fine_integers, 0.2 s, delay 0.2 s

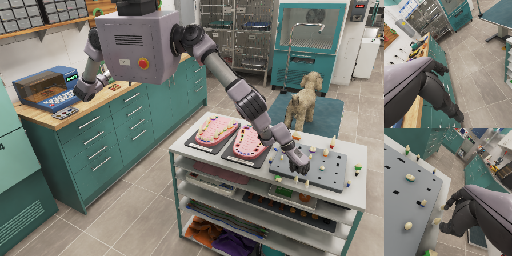R 93 -691 77, 1 0 -100, -31 -95 0, 19, tips 15 23 124, 23 70 126, 5 43 74, -11 40 66, -27 38 59. L 444 380 297, 0 0 -100, -100 0 0, 96, tips 15 12 123, 26 -105 124, 5 -106 125, -16 -106 122, -40 -102 103. Base. Camera -958 -610 922, 79 33 -52, 36 -93 -5
9270,-69139,7711,31022,-4880,92,1878,1510,2279,12411,2253,6997,12568,500,4316,7447,-1131,4010,6578,-2711,3792,5938,44442,38004,29748,22213,-22214,3,9600,1501,1197,12309,2592,-10542,12444,500,-10618,12530,-1612,-10633,12168,-3972,-10202,10319,0,0,0

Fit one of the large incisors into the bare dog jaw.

9275,-68919,7520,29770,-10028,-16,1842,1509,2263,12409,2290,7030,12568,500,4317,7458,-1150,4023,6509,-2729,3782,5880,44459,38032,29767,22217,-22220,-2,9600,1501,1195,12309,2592,-10540,12444,500,-10617,12530,-1612,-10633,12168,-3972,-10201,10319,1,1,0
